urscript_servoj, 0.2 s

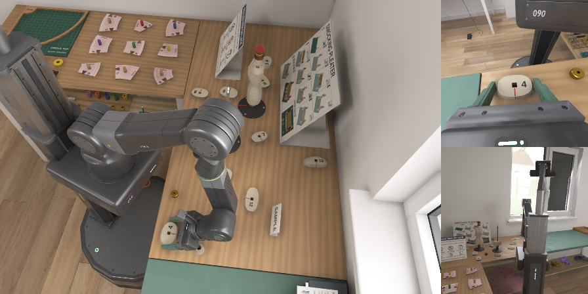R joints -3 66 100 -12 62 -4, 330 -90 16, -71 -23 -67, -31 95 0, 81. Torso joints 502. Base. Camera 634 -337 1096, -25 48 -84, 88 47 1
servoj([-0.0592, 1.1491, 1.7507, -0.2176, 1.0752, -0.0693])
rq_move(68)
set_torso([0.502])
set_base([0.000, 0.000, 0.0000])

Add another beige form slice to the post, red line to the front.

servoj([-0.0782, 1.1098, 1.7736, -0.2254, 1.0912, -0.0766])
rq_move(93)
set_base([0.000, 0.000, -0.0001])
